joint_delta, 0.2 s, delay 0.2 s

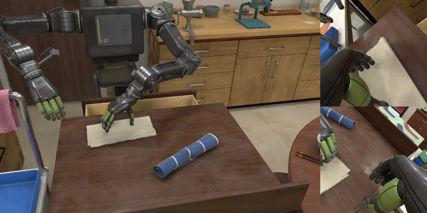R joints 105 61 -107 99 96 -42 14, 543 -236 926, 0 18 -98, 90 43 8, 36, tips 15 21 124, 21 72 125, 4 72 126, -13 73 122, -27 75 109. L joints 66 18 -65 78 82 -67 -36, 523 -29 828, 6 -1 -100, -8 100 -2, 84, tips 15 3 124, 21 -96 125, 4 -96 126, -13 -97 122, -28 -97 106. Torso joints 337. Base. Camera 1435 -62 1496, -82 18 -54, 20 98 1

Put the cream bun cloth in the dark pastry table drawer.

R500500500500500500500501t500500500i500500500m500500500l500500500 L491499498496496508493499t500500500i500500500m500500500r500500500l500500500 B500500500
